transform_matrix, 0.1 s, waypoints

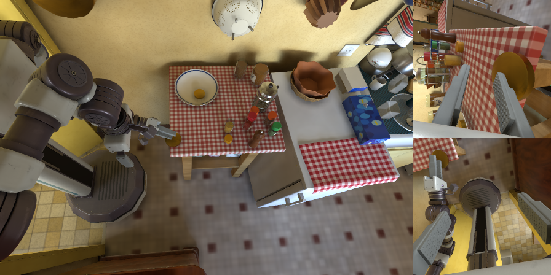R 425 -139 1238, 0 0 -100, 0 -100 0, 104. L 533 30 906, 88 -19 -44, -43 9 -90, 36. Camera 583 -387 1856, 9 39 -92, 99 -7 7
right matrix: 1.000 0.001 -0.003 0.425 0.001 -1.000 0.001 -0.139 -0.003 -0.001 -1.000 1.238; gripper: 0.104
left matrix: -0.206 -0.433 0.877 0.533 -0.978 0.090 -0.186 0.030 0.001 -0.897 -0.442 0.906; gripper: 0.036

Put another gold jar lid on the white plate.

right matrix: 1.000 0.001 -0.001 0.425 0.001 -1.000 0.000 -0.139 -0.001 0.000 -1.000 1.238
left matrix: -0.205 -0.224 0.953 0.490 -0.979 0.050 -0.199 0.042 -0.003 -0.973 -0.229 0.908
